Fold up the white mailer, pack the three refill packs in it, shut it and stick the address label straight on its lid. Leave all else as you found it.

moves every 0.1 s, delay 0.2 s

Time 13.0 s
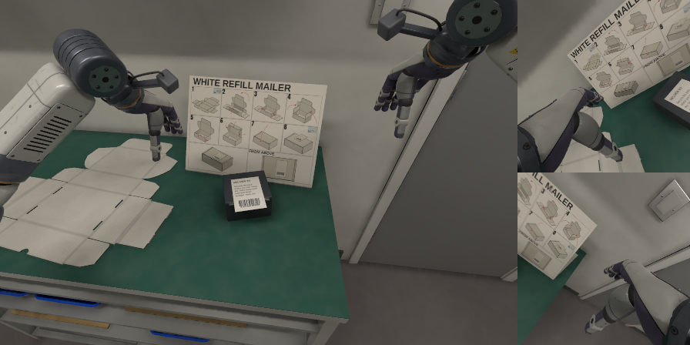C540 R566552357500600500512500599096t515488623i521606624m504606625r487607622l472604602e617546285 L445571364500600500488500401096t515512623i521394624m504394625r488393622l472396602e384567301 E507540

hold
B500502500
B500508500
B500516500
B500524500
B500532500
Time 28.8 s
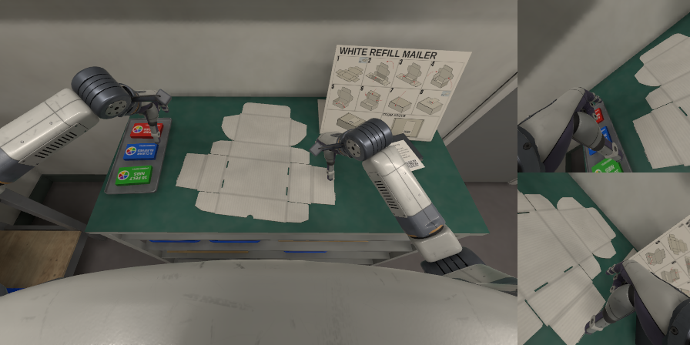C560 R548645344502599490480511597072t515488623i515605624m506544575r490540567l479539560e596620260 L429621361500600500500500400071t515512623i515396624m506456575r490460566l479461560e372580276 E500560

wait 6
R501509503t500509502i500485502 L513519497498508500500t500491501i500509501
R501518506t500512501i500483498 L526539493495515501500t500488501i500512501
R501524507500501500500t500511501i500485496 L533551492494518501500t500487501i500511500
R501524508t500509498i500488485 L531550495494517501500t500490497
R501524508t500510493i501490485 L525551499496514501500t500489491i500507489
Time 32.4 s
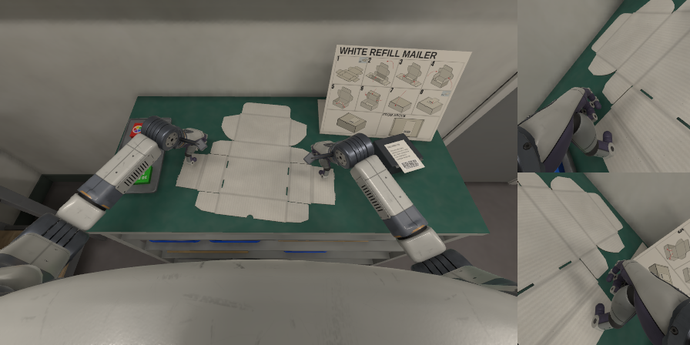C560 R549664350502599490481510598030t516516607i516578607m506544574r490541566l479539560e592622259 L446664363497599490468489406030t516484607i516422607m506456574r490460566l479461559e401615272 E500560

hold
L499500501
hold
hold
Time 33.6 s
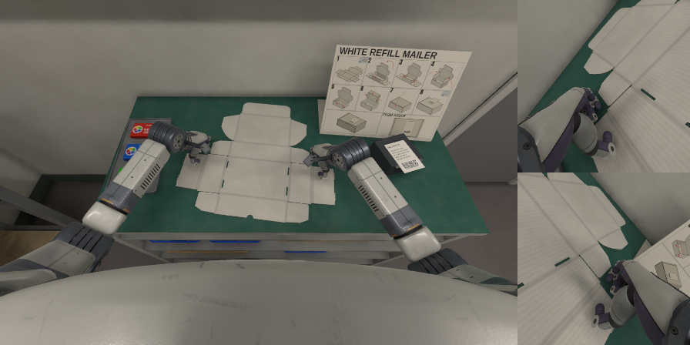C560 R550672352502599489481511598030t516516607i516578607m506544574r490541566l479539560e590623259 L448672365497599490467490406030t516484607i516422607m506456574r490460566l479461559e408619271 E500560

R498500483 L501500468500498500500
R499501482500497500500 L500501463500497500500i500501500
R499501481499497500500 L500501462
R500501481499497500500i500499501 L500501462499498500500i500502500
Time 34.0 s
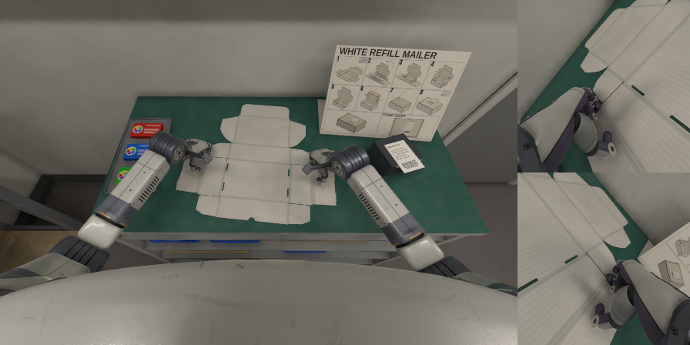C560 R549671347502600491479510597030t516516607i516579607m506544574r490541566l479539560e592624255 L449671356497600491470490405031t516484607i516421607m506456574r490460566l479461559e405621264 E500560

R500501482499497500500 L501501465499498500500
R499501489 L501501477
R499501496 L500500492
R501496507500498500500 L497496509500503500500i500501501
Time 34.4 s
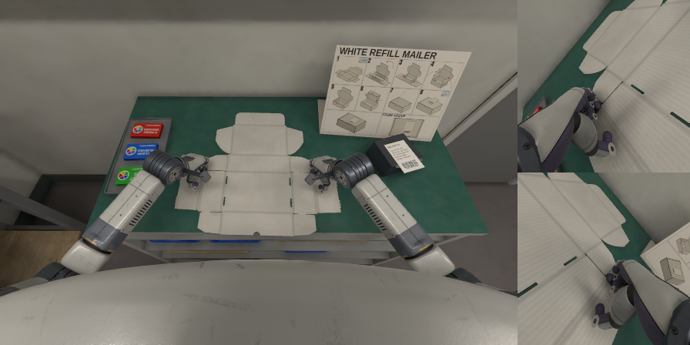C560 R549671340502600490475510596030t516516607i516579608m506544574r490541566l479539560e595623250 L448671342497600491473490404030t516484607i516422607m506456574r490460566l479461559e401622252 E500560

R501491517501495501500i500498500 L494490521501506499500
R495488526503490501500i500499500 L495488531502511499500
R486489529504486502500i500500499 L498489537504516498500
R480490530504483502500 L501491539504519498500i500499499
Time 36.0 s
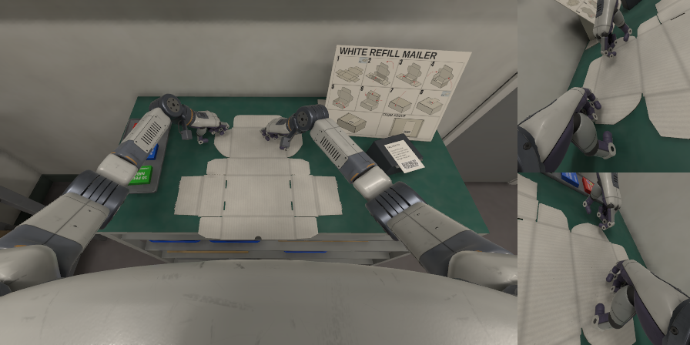C560 R510667379500600499419500559030t516516607i516578608m506544574r490541566l479539560e567611295 L459667386505600502410505456030t516484607i516422607m506456574r490460566l479461559e420603300 E500560

hold
hold
hold
R500501501
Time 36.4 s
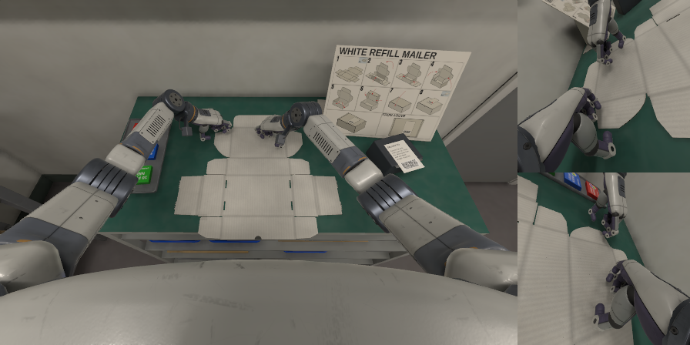C560 R509667380500600501418500558030t516516607i516578608m506544574r490541566l479539560e567611296 L459667387505600502409505458030t516484607i516422607m506456574r490460566l479461559e421603301 E500560

R501501501 L500501500
hold
hold
L500500500
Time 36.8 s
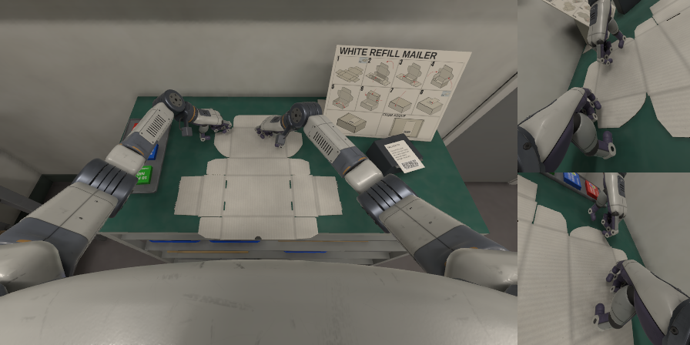C560 R509668380500600500419500558030t516516607i516578608m506544574r490541566l479539560e567611296 L459668387505600502409505458030t516484607i516422607m506456574r490460566l479461559e421603301 E500560

hold
hold
R499507503499499500500 L501507502
R499514505 L502513504
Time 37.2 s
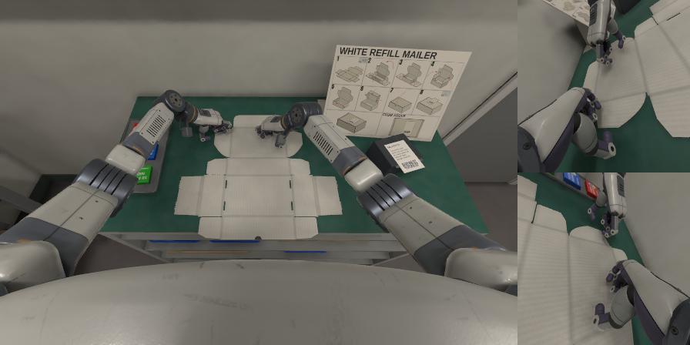C560 R509668380500600500419500558030t516516607i516578608m506544574r490541566l479539560e567611296 L459668387505600502409505458030t516484607i516422607m506456574r490460566l479461559e421603301 E500560

R499515505 L503514504
R500512502 L501510503
R500507500 L501506501
R500508499500500500500 L501504500
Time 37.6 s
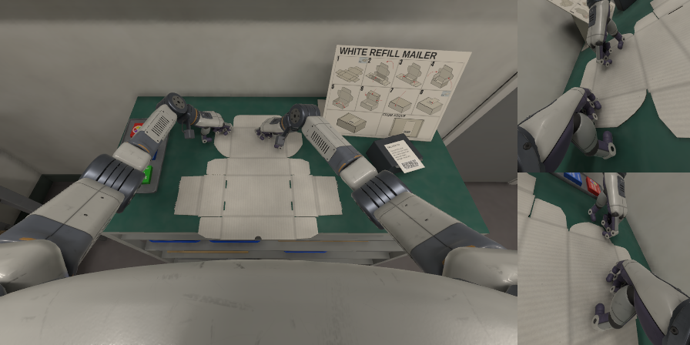C560 R509672382500600500418500557030t517516607i516578607m506544574r490541566l479539560e564610297 L460672388505600502409505458030t516484607i516422607m506456574r490460566l479461559e425602303 E500560

L505504501
L509504501
L508504501t501500500
L504503501
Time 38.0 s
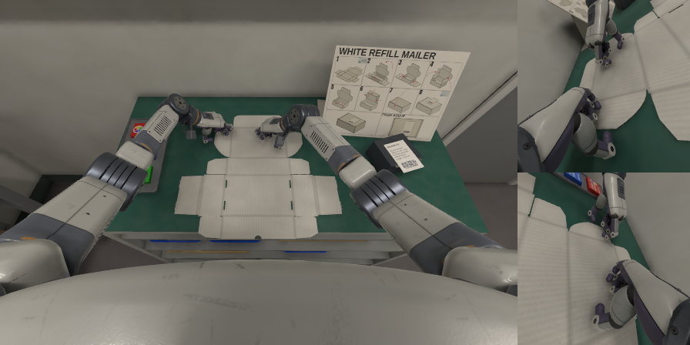C560 R509672382500600500418500557030t516516607i516578607m506544574r490541566l479539560e564610298 L461672389505600503409505458030t515484607i516422607m506456574r490460566l479461559e426602304 E500560

L503500501t501499500
L504495500
L505490501
Rt499500500 L507486501
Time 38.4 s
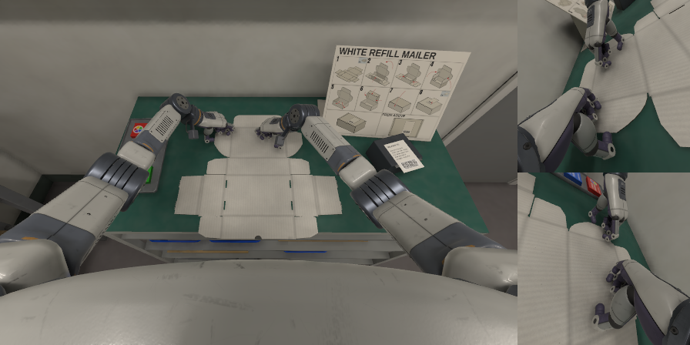C560 R509672382500600500418500557030t516516607i516577607m506544574r490541566l479539560e564610298 L462671388504600502409505458031t515485608i516422607m506456574r490460566l479461559e426602304 E500560

L510485501t503498498
Ri499501500 L512484501
L514484501t503497498
Ri500502500 L515486501t503497498
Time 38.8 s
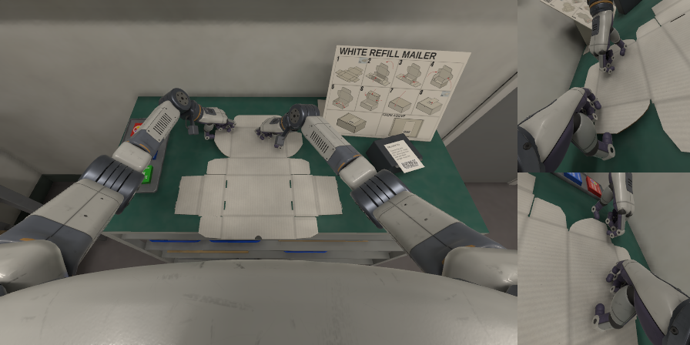C560 R509672382500600500418500557030t516516607i516577607m506544574r490541566l479539560e564610298 L464666389504600503409505458031t515486608i516422607m506456574r490460566l479461559e424602303 E500560

L512492501
R501505498i500501501 L505498500
R501493490500503501500 L486499498500499499500t502498499
R500480479501507502500t501500500 L467498494501499498500
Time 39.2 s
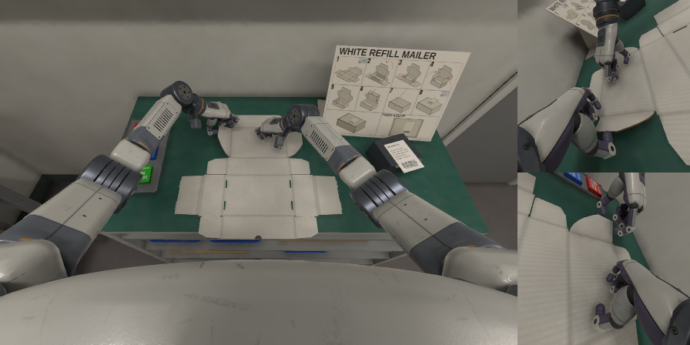C560 R509672382500600500418500557030t515516607i516579607m506544574r490541566l479539560e564610298 L467660389504600503409505459029t516483607i516422607m506456574r490460566l479461559e423602303 E500560

R498477465503510503500 L454497484502499496500t500501500
R495483452505512504500i500499499 L452500474503500493500t499502500
R494491445506513505500 L450504470504500492500t498502501
R494494445507513505500 L452506471504500491500
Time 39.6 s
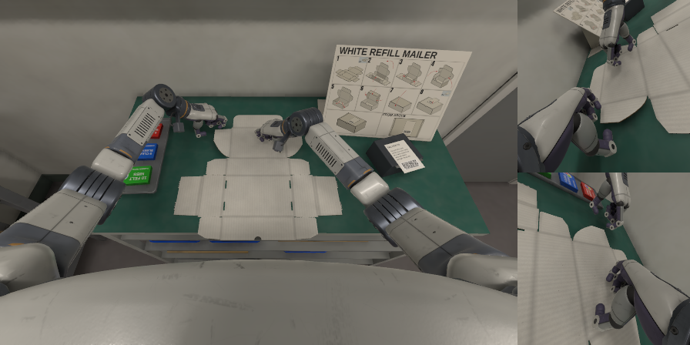C560 R508665369497600504426495567030t516516607i516579608m506544574r490541566l479539560e574618284 L451660382510599505410511458028t517483606i516422607m506456574r490460566l479461559e410606293 E500560

R494497446507512505500 L452507472503500491500
R494497445506512505500 L455507474503500492500
R494496444506513505500 L470504482502500495500
R493495444507513505500
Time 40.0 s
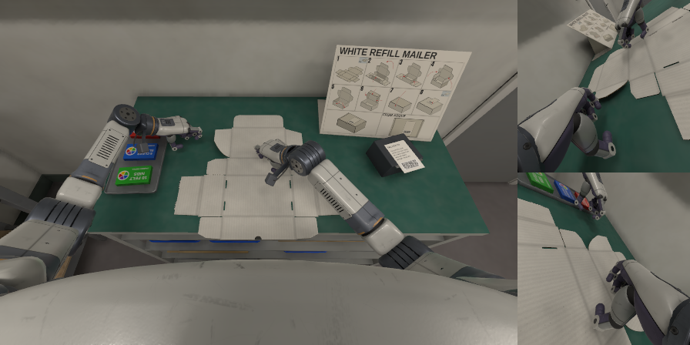C560 R506663350492599514438484577030t516516607i516578607m506544574r490541566l479539560e578626266 L435662372520597510412523459030t516484607i516422607m506456574r490460566l479461559e401609282 E500560

R493496444507513505500
R495496445507513505500
R494496445507513505500e482495423
R494496449506512504500e486489433 L499500500
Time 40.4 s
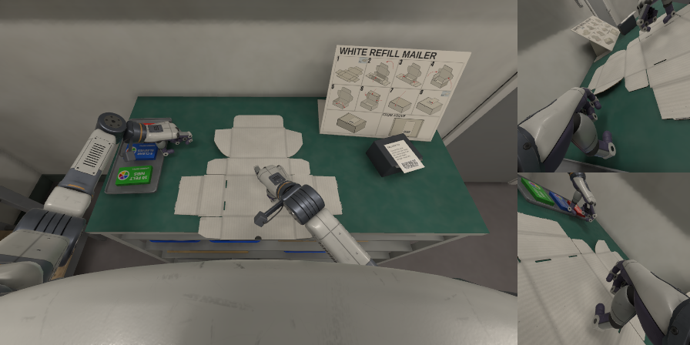C560 R503661327488596525454473585030t516516607i516578607m506544574r490541566l479539560e575631237 L430662369523597511413526459030t516484607i516422607m506456574r490460566l479461559e397610278 E500560

R495498467504508502500e492490458
R498499488
hold
hold
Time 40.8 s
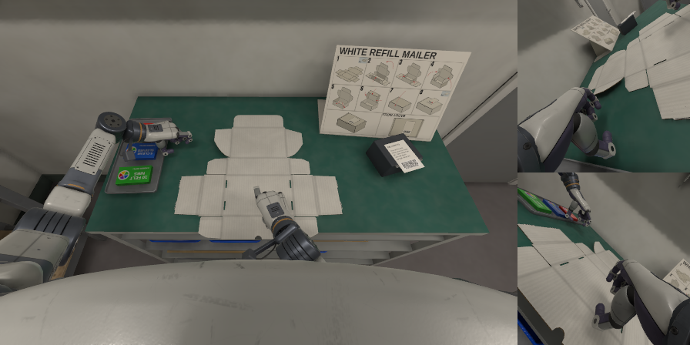C560 R501659311488593534468464588030t516516607i516578607m506544574r490541566l479539560e569628211 L430662370523597511413526459030t516484607i516422607m506456574r490460566l479461559e398609278 E500560

hold
hold
R500500499
R499500499 L500500499
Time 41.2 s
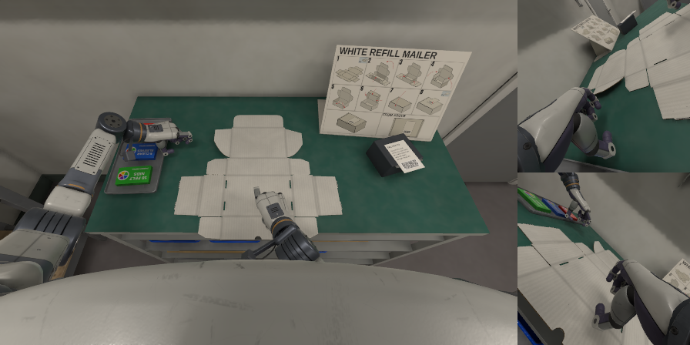C560 R501659311488593533468464588030t516516607i516578607m506544574r490541566l479539560e569628211 L430662370523597511413526459030t516484607i516422607m506456574r490460566l479461559e397609278 E500560

R499500499 L501499499
L500499499
R500500499
hold
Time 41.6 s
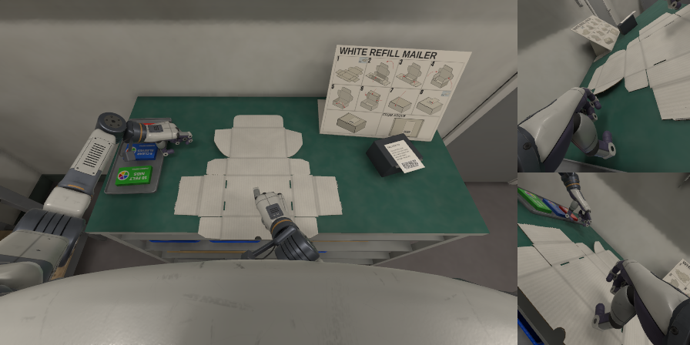C560 R501659311488593533468465588030t516516607i516578607m506544574r490541566l479539560e569628211 L430662369523597511413526459030t516484607i516422607m506456574r490460566l479461559e397610277 E500560

hold
Lt504498501i500497502m500500501
Lt527486504i500481507m500501515r500500505l500500502
Lt547465497i503462506m498471545r498490535l500501513
Lt549446483i508446492m497419544r494448554l493478540
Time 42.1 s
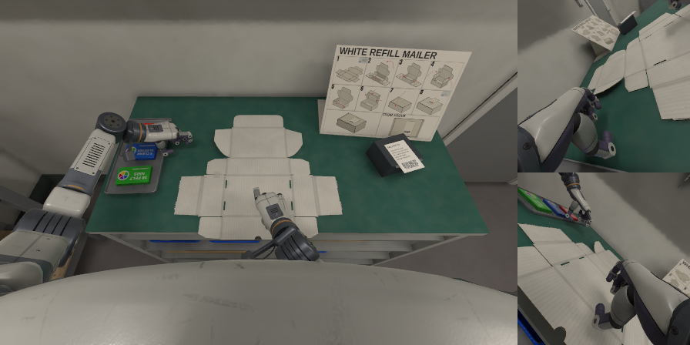C560 R501659311488593533468464588030t516516607i516578607m506544574r490541566l479539560e569628210 L430662369523597511413526459030t516484607i516421608m506456575r490460566l479461559e397610277 E500560

Lt527436469i508455485m499398516r493404532l481436537
Lt500443467i508478488m501420488r494405498l479422515
Lt487463477i505492493r498441477l486439490
Lt487483489i503496495m500490491l497471483
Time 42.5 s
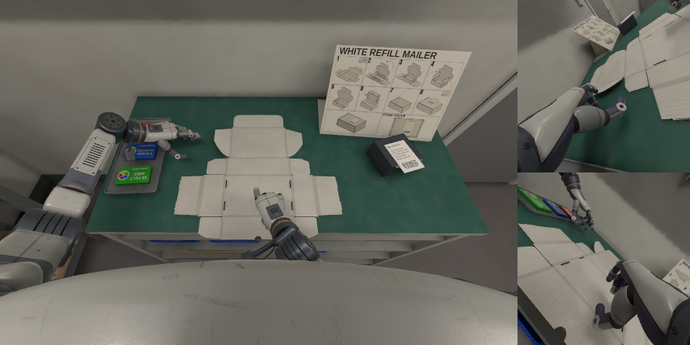C560 R501659311488593533468464588030t516516607i516578607m506544574r490541566l479539560e569628210 L430662369523597511413526459042t573424590i523362603m504371620r483392620l467424605e397610277 E500560

Lt490495500m500494493r500495494l501490491
Rt504502501i500503502m500500501 Lt494498502l501495495
Rt527515504i500519507m500499515r500499507l500500501
Rt547535497i503538506m498528546r499507532l499500516
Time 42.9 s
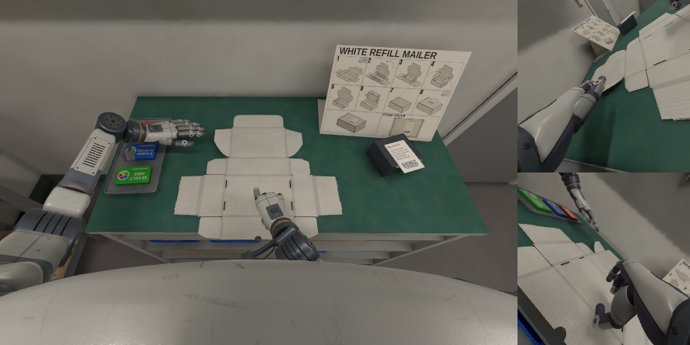C560 R501659311488593533468464588030t516516607i516578607m506544574r490541566l479539560e569628210 L430662369523597511413526459029t559397573i527357597m504350606r482356599l460379587e397610277 E500560

Rt549555483i508554492m497581545r494547553l493522540 Lt499499499
Rt527564469i508545485m499603516r493592534l482564537 Lt501500499
Rt498557467i508523488m501580488r494593504l482581510
Rt485537478i505508493l484561487
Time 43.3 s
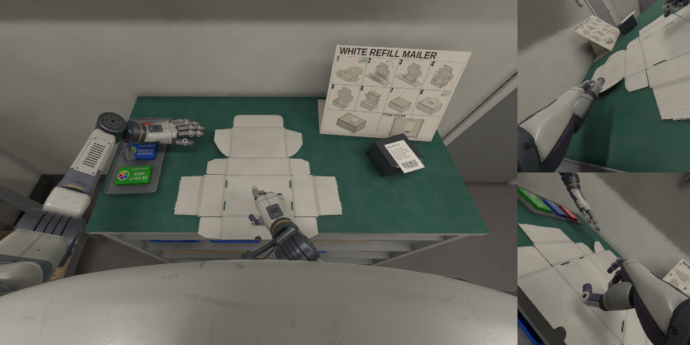C560 R501659311488593533468465588037t568556602i520625610m503591627r488561612l477546589e569628211 L430662369523597511413526459029t556396575i527357597m504347602r482355597l460377585e397610277 E500560

Rt489517489i503504495m500510491r500518487l495527483 Lt499500500
Rt491506498m500507493r500508492l500508492
R500510500500500501500t495502501r500506493e506501504 L501504500
R500529500e509501506 L501512500
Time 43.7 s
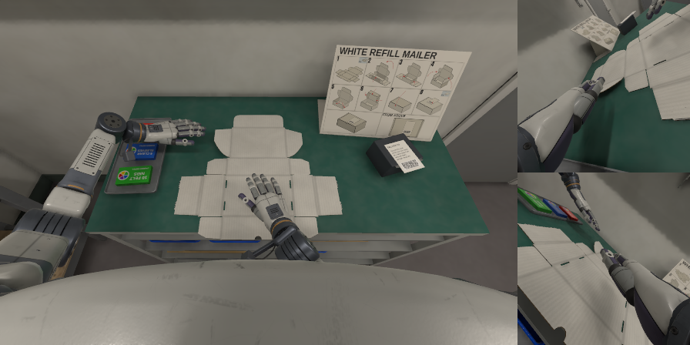C560 R501659311488593533468464588027t560603573i527642598m504648607r483639604l458620588e569628210 L430662369523597511413526459029t556396574i527357597m504347602r482355597l460377585e397610277 E500560

R500543501e502501503 L502518500
R500547501t497501500e493500499 L502519501
R499541500t496501500e488501497 L502519501
R499532499t497501500e489501497 L501519500
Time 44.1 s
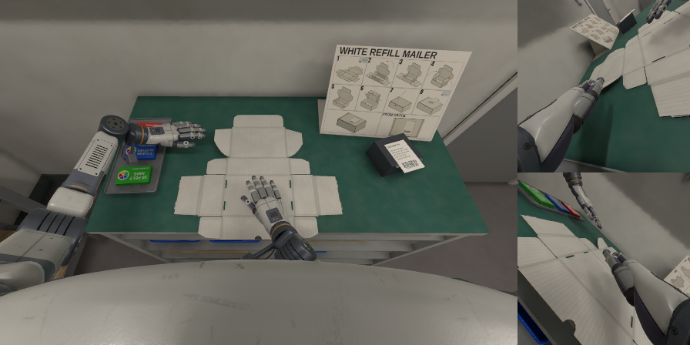C560 R501668311487593533468464588030t556604574i527643597m504653602r483645597l460622585e571628212 L430666369523597511413526459029t555396574i527357597m504347602r482355597l460377585e399610278 E500560

R500524500t502499500e490501498 L501520500500501500500
R500519500t503499500e492501499 L501519500
R501513500m500501499e494500499 L506516502501500500500
R501510499e497501500 L514514504
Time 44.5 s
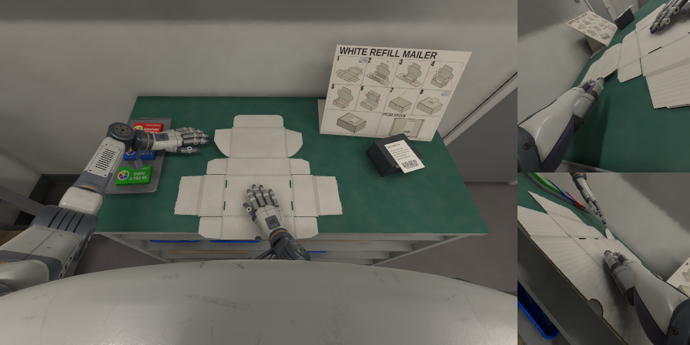C560 R501683311487593533468464588029t553605574i527643597m504654602r483645597l460622585e566629211 L431674369524597511412526459029t555396574i527357597m504347602r482355597l460377585e403611280 E500560

R500507500498501499500m500498502r499499502e500501503 L520510508503499500500
L526508510505499499500
R501505500m500497503 L529506512509499498500
Ri500497504m500495506r500496505 L530505514511499497500
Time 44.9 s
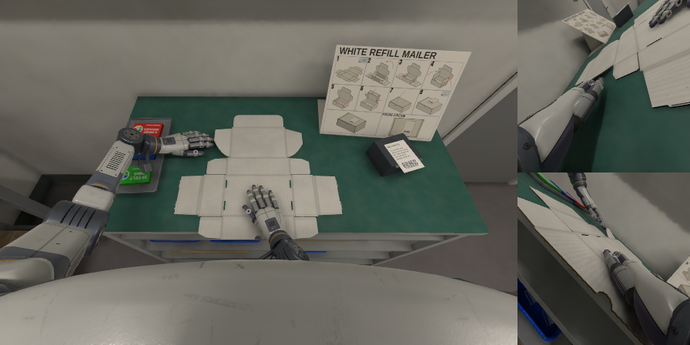C560 R500685311486592536469461587032t555604574i527646593m504657598r482648594l460624584e564628210 L437680372524596514413527460029t555396574i527357597m504347602r482355597l460377585e409613283 E500560

Rl500499502 L531504515510500497500
Ri500497505m500495506r500495506 L531503513507502498500
Ri500495506m500494507 L532503511503503498500
Rm500493507r499495506 L532504508499503498500
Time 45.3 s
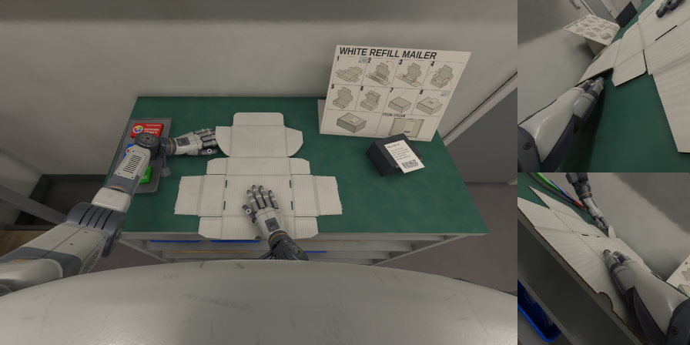C560 R500685311486592537469461587032t555604574i527646594m504656598r482647595l460624584e564628210 L449682377527593526414536464029t555396574i527357598m504347602r482355597l460377585e417616285 E500560

Ri500497504m500493507 L529497503495505498500
Ri500496505m500493507l501499501 L522485495493509498500i501498498
Rm500495506l501500500 L514476487493514498500
Ri500494506r500495506 L508476480494517498500
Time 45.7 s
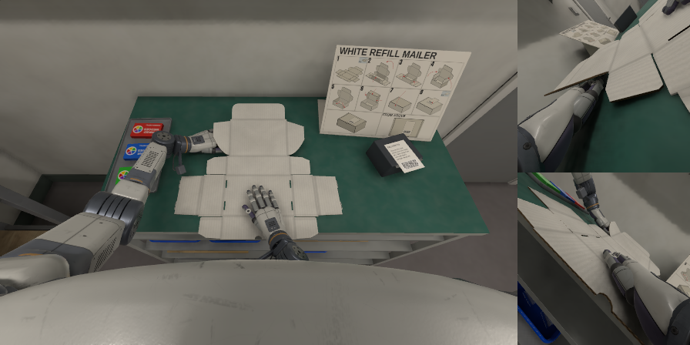C560 R500684311486592537469461586031t556604574i527645595m504655600r482646596l460623586e564628210 L460682379531592524413538467029t555396574i526358598m504347602r482355597l460377585e423614290 E500560

Rm500495506r500495506 L506481474495518499500t502500499
Ri500495505m500493508 L505486467497518500500i500501501e484502490
Rr500494506l499500500 L504491460498514500500t505501499
Rm500493508r500493507 L501493455t507501499
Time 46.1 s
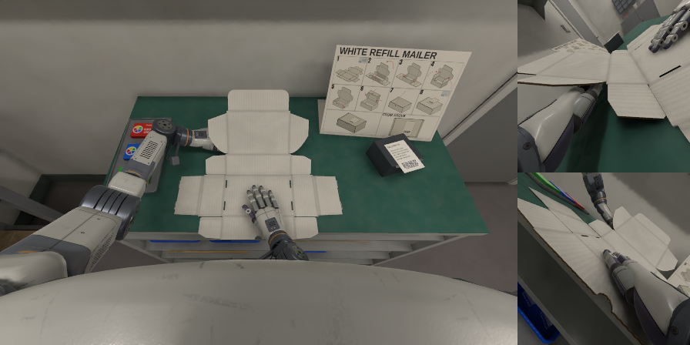C560 R500684311486592537469460586030t556604574i527644596m504655600r482646597l461623585e564628209 L465673372537593509409538483029t551395575i527356596m504347602r482355597l460377585e420612291 E500560

Rm500493508r500494506 L500498455t509502499
Rr499495504 L499506462t510503500
L499511472t507502500
Rm500493508 L499514479
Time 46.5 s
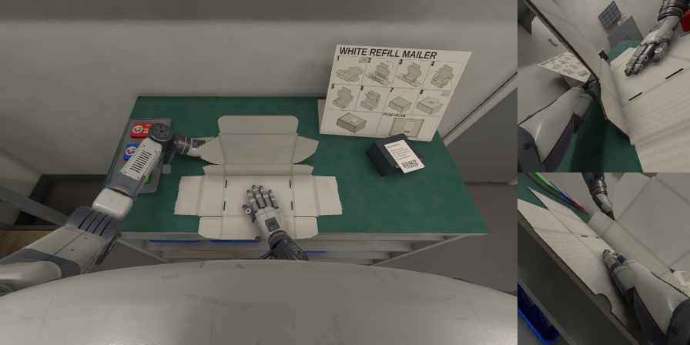C560 R500684312486592537469460586030t556604574i527644597m504654601r482645598l460623585e564628210 L466670355537593502407537493027t550394574i527357597m504347602r482355597l460377585e412617279 E500560

Rr500494506 L499515485t507503500
L499516488501501500500
Rm500494506 L499513493t506503501
Ri500495505 L499510496
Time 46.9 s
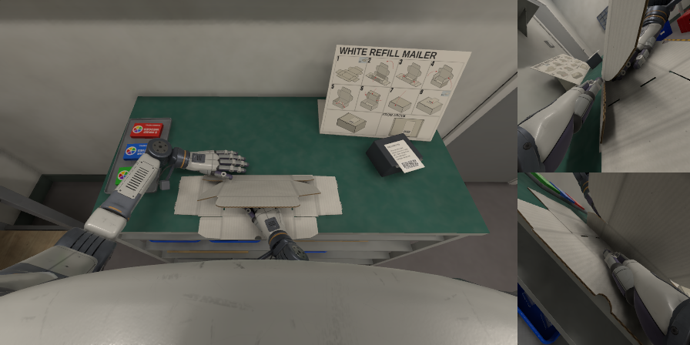C560 R500684312486592537469460586030t556604574i527644597m504654601r482644597l460623585e564628210 L466675345538593502408538493027t552394573i527357597m504347602r482355597l460377585e409621269 E500560

hold
Rm500492508 Lt511506503
L499501504t512507504
Ri500495506 L499490514t514508504
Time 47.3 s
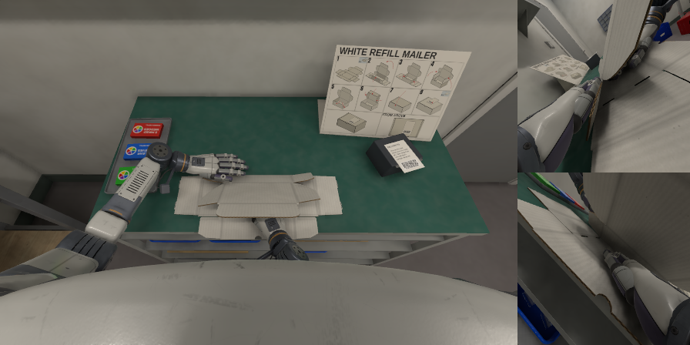C560 R500684312486592537469460586030t556604574i527643597m504654601r482644597l460623585e564628210 L466676344539592501408539493025t550392571i527357597m504347602r482355597l460377585e409621270 E500560

Rr500495506 L499484525t513508505
L499486534t509507504
Rr500494507 L500494535501499500500t506505503
Ri500496505m500492508r500496505 L500500529501498500500
